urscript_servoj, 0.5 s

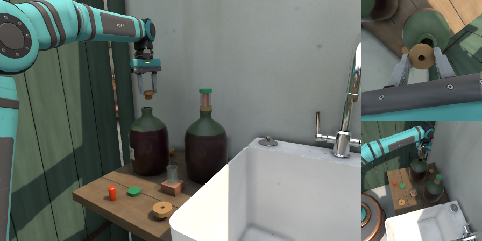R joints -6 11 77 -4 95 -47, 751 59 335, -5 -7 -100, -79 61 0, 43. Base. Camera -7 -453 446, 87 43 -25, 43 -90 -3
servoj([-0.1049, 0.1879, 1.3453, -0.0626, 1.6607, -0.8166])
rq_move(156)
set_base([0.000, 0.000, 0.0000])

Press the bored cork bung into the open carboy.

servoj([-0.1159, 0.1748, 1.3675, -0.0618, 1.6587, -0.7625])
rq_move(178)
